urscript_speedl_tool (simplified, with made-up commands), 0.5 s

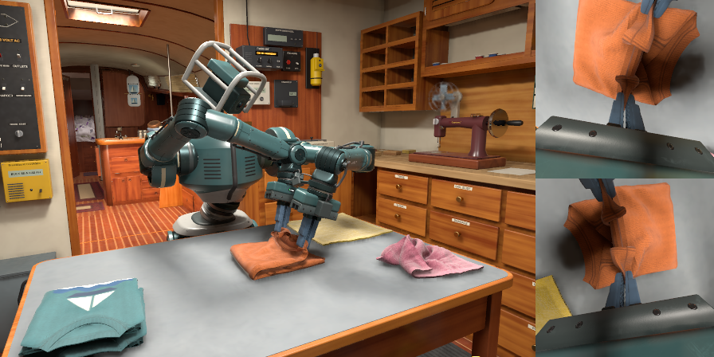R 29 301 988, -20 93 -30, -87 -31 -39, 5. L 82 301 868, -32 94 -8, 85 32 41, 6. Base. Camera 1165, 0 16 99, 100 2 0

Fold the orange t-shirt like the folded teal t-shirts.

right: speedl(in_tool([-0.008, -0.021, 0.035, -0.06, 0.00, -0.01]), a=5)
right: rq_move(249)
left: speedl(in_tool([-0.004, 0.021, 0.037, 0.06, -0.01, 0.01]), a=5)
left: rq_move(245)
set_base([0.000, 0.000, 0.000])
